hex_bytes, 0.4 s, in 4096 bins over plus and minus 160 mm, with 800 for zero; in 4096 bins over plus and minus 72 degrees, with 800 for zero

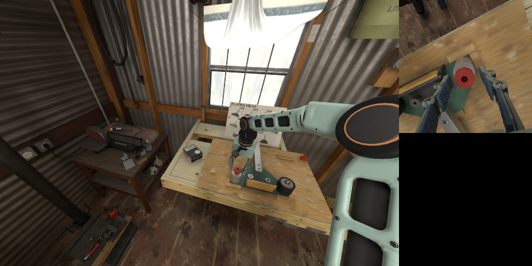R 201 561 463, -2 100 2, -88 -2 47, 57. Base. Camera 688, 0 58 81, 100 0 0

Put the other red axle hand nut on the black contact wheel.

8027FC7FE8037F82CE958800800800
